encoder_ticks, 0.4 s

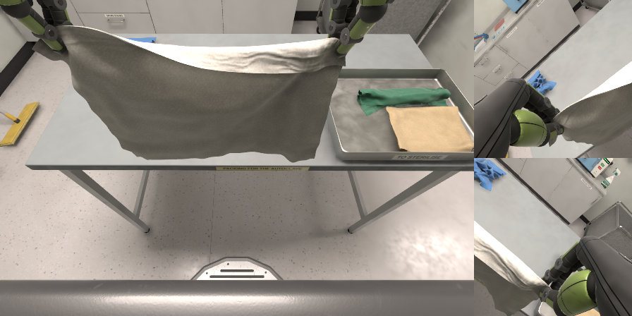R joints 132 45 -83 124 100 -93 75, 351 -121 1173, 1 1 -100, 99 11 1, 0, tips 18 32 123, 23 46 124, 5 42 123, -10 43 56, -22 42 51. L joints 139 63 -91 125 102 -91 58, 354 215 1169, 0 0 -100, -99 11 0, 0, tips 16 -42 125, 23 -51 126, 6 -47 125, -10 -43 56, -22 -42 51. Torso joints 372. Base. Head 0 58. Camera 89 1 1326, 53 0 -85, 0 -100 0
3556,2565,1107,3459,3185,991,2901,0,18,32,123,23,46,124,5,42,123,-10,43,56,-22,42,51,3625,2760,1015,3473,3204,1009,2711,0,16,-42,125,23,-51,126,6,-47,125,-10,-43,56,-22,-42,51,372,0,0,2048,2048,2708

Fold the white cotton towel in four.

3544,2574,1103,3484,3173,999,2915,0,18,57,113,19,34,119,4,34,118,-10,43,56,-21,41,51,3613,2769,1012,3497,3191,1019,2723,0,19,-73,110,20,-36,119,5,-33,117,-10,-42,56,-21,-42,51,372,0,0,2048,2048,2707
